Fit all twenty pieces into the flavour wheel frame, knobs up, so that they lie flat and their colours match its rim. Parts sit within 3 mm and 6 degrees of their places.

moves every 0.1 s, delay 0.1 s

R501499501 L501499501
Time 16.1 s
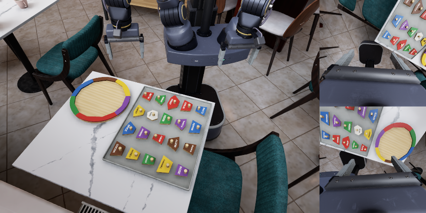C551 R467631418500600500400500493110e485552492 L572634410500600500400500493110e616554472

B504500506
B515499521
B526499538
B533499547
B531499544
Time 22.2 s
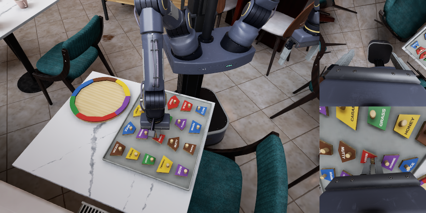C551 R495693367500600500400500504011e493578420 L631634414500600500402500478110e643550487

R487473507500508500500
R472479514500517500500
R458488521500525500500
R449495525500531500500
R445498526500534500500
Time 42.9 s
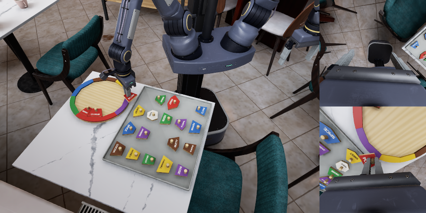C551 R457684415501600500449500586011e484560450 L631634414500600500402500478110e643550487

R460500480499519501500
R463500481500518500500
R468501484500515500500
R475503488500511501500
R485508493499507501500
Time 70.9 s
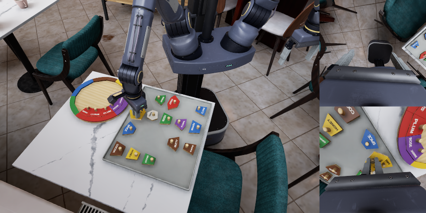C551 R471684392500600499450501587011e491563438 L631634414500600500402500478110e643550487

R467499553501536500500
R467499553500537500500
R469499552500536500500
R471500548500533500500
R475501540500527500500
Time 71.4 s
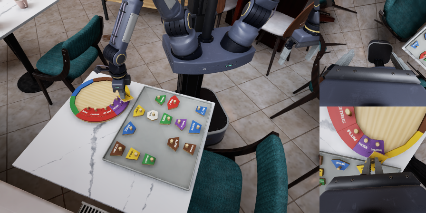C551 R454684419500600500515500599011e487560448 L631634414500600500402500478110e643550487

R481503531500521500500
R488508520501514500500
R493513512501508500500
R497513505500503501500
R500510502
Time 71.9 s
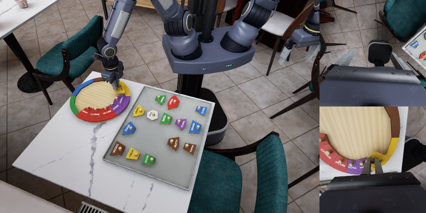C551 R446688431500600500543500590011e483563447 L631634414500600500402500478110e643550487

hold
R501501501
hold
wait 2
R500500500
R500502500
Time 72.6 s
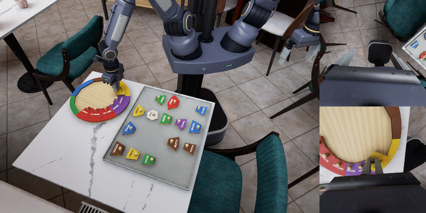C551 R446690431500600500543500590011e482563446 L631634414500600500402500478110e643550487

R500504501
R500505501
R501505501500501500500
R502504501
R502502501
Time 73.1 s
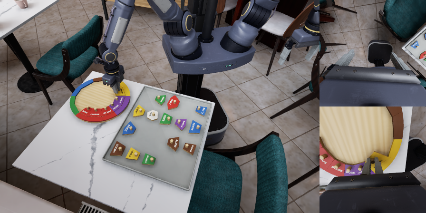C551 R446693431500600500544500590011e481565445 L631634414500600500402500478110e643550487

R501501501
hold
hold
hold
R500500501500500500513
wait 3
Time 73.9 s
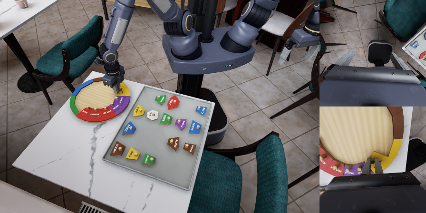C551 R447693431500600500544500590022e480565444 L631634414500600500402500478110e643550487

hold
hold
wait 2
R501491501
R501484500
R502482496500497500500
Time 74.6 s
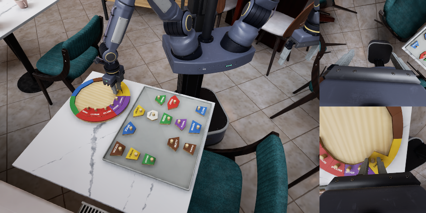C551 R446691431500600500544500590024e481565445 L631634414500600500402500478110e643550487

R504485490500494500508
R509491476500486500500
R515496461500479500500
R519500450500473500500
R520500446500470500500
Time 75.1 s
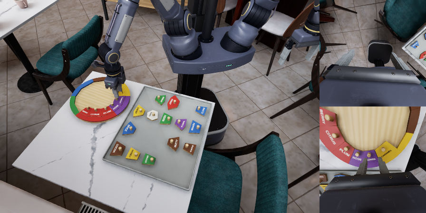C551 R452687415500600500516500599032e486563443 L631634414500600500402500478110e643550487

R521499443500469500500
R521499443499469500500
R521499443499469500500e502515479
R520499443500469500500
R520499443500469500500
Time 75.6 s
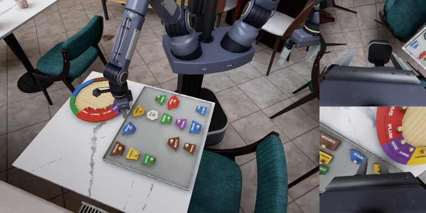C551 R461686387500600500465500594032e488568433 L631634414500600500402500478110e643550487

R521499444499469500500
R521499444499469500500
R520499446499471500500
R518499452499474500500
R515500460500478500500
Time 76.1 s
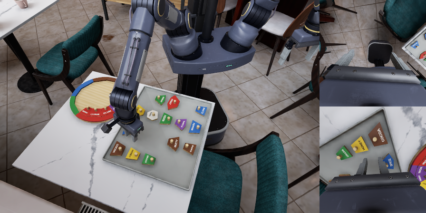C551 R472686356500600500418500558032e491583417 L631634414500600500402500478110e643550487

R511502471500484500500
R507504481499489500500
R503504491499494500500
R502503496
hold
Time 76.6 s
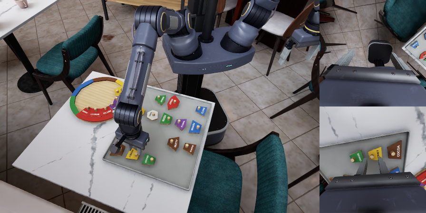C551 R475689346500600500409500542032e492591412 L631634414500600500402500478110e643550487

hold
hold
R500505501
R500511500
R500514500
R500511500
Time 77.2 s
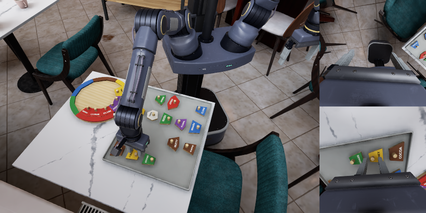C551 R476693345500600500409500542032e492593411 L631634414500600500402500478110e643550487

R500506500
R500503501500500500476
R500501501
R500501501
hold
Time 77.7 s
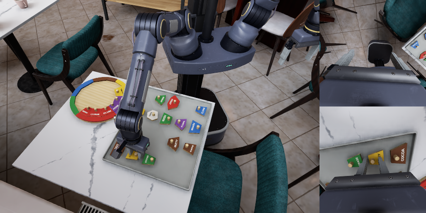C551 R475695345500600500409500542031e492595410 L631634414500600500402500478110e643550487

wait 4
R501499501500500500497
R501499501500500500497
R500499501499500500497
R500499501499500500497
R500499501500500500504
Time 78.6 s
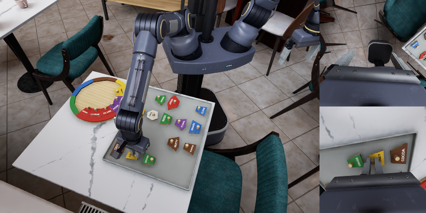C551 R475695345500600499409500542011e492594410 L631634414500600500402500478110e643550487

hold
hold
R501491501
R500483502
R498475507500503500500
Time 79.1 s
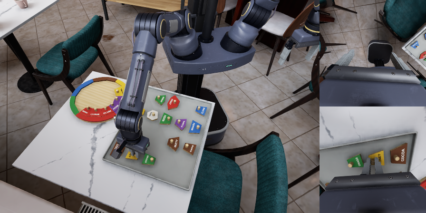C551 R475694345500600500409500542011e492594410 L631634414500600500402500478110e643550487

R495474515500508500500
R489480529500517500500
R483487544500525500500
R480494553500530500500
R478497559501534500500
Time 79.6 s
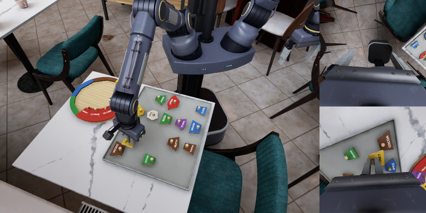C551 R470684359500600499424501566011e490578422 L631634414500600500402500478110e643550487

R478499560501535500500
R478499559500534500500
R478499559500534500500
R477499560500534500500
R478499558500533500500
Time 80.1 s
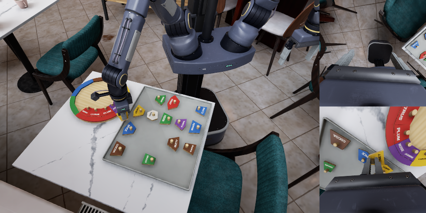C551 R458684390500600499478501598011e488566436 L631634414500600500402500478110e643550487

R478500559501534500500
R477500560501535500500
R477499559500534500500
R479499556500532500500
R480499552500529500500
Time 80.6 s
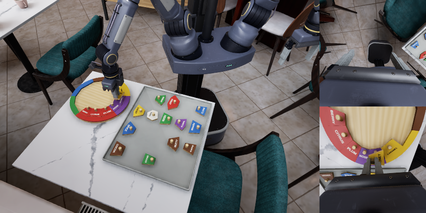C551 R447684421500600499539501592011e485561447 L631634414500600500402500478110e643550487

R483501544500525500500
R487503534500519500500
R492508522501512500500
R496513514501507500500
R499513507500503500500
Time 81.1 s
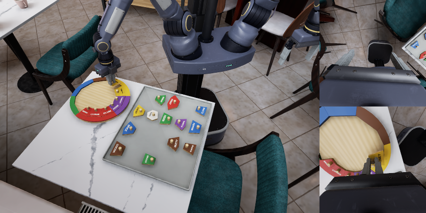C551 R440686438500600500568500573011e482562450 L631634414500600500402500478110e643550487

R500510503
R500505501
hold
hold
hold
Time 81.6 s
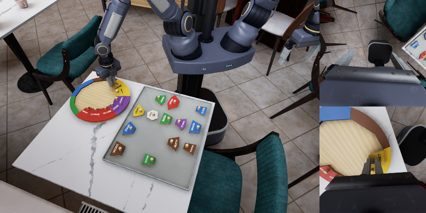C551 R439690440500600500570500571011e479564448 L631634414500600500402500478110e643550487

hold
R501500501500501500500
R500502502
R500504502
R501505501
R503505501
R503504501
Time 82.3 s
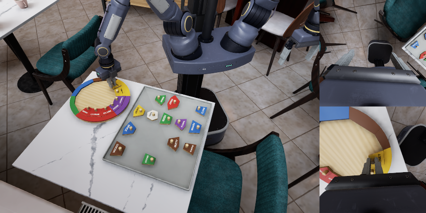C551 R440693440500600500571500571011e478566447 L631634414500600500402500478110e643550487

R501502501
R500501501
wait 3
R501499501500500500513
hold
hold
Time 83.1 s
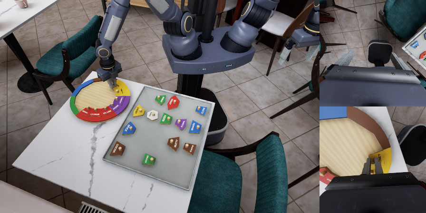C551 R440693440500600500571500571011e477566446 L631634414500600500402500478110e643550487

hold
hold
hold
R500500501
hold
hold
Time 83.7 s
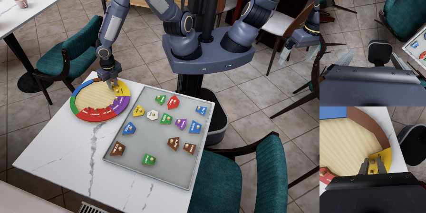C551 R440694440500600500571500571024e477566446 L631634414500600500402500478110e643550487

hold
R501491501
R502483500
R507481496500498500500
R514485489500496500508
R524491478500493500500
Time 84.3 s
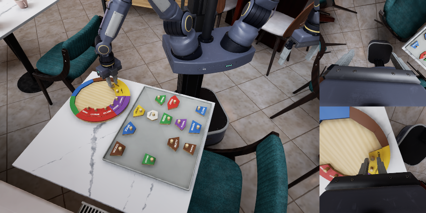C551 R442688439500600500570500572024e482562449 L631634414500600500402500478110e643550487

R533496469500490500500
R539499464500488500500
R541500462500488500500
R541500462500488500500
R541499462499488500500
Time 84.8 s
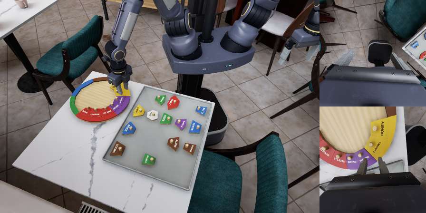C551 R460687421500600500555500584032e492560443 L631634414500600500402500478110e643550487

R540499463499488500500
R540499463499487500500
R541499462500487500500
R541499463500488499500
R542499462500488499500
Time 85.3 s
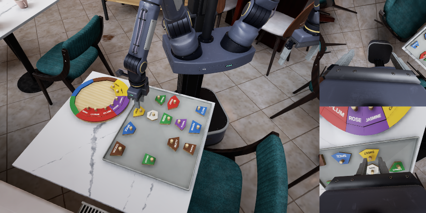C551 R479686402499600500536500593032e501561437 L631634414500600500402500478110e643550487

R540499463500488500500e518508484
R541499462499488500500e519509483
R541499462499488500500e520510482
R541499462499488500500e522512482
R540499462500488500500
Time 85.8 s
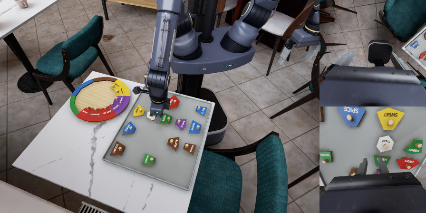C551 R502686379500600500512500599032e514566425 L631634414500600500402500478110e643550487

R541499462500488499500
R538499464500488500500
R534500469499489500500
R530501473499491500500
R521503480499494499500
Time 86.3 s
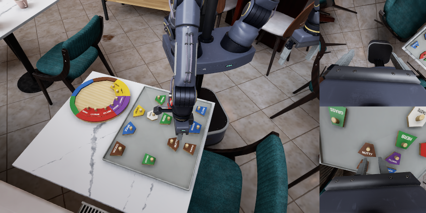C551 R522686360500600500491500600032e524575417 L631634414500600500402500478110e643550487

R513504487500496499500
R507504494
R503503498499499500500
hold
hold
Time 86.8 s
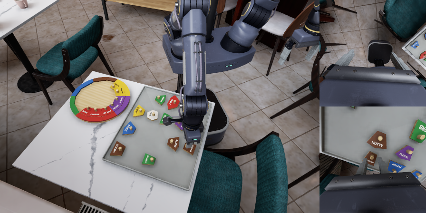C551 R527689355500600500486500599032e526578414 L631634414500600500402500478110e643550487

hold
R500505500
R499511499
R499514499
R500511500
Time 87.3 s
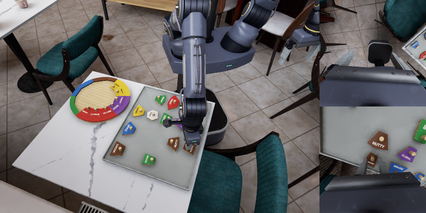C551 R527693355500600500486500599032e526580413 L631634414500600500402500478110e643550487

R500507501
R500503501500500500476
R500502501
hold
hold
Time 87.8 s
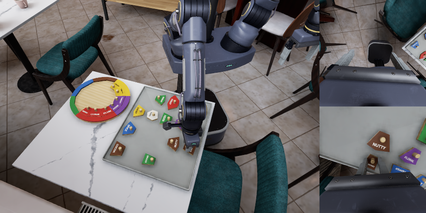C551 R527695355500600500486500599017e526582412 L631634414500600500402500478110e643550487

hold
hold
R500492501
R499484501500500500496
R495476505500498500500
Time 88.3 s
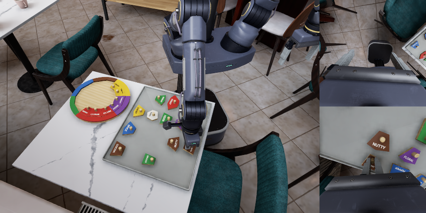C551 R527692355500600500486500599011e526580413 L631634414500600500402500478110e643550487

R488473511500494500500
R477479522500488500500
R465487533500483500500
R457495540500479500500
R455498542501477500500
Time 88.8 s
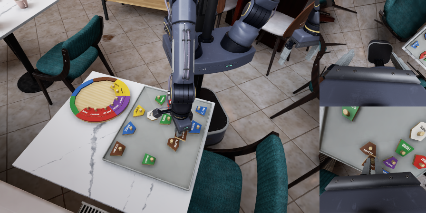C551 R513683367500600499463501593011e514569423 L631634414500600500402500478110e643550487

R453499544501476501500
R454499544500477501500
R453499545500476500500
R452500545500476500500
R453500544501476500500
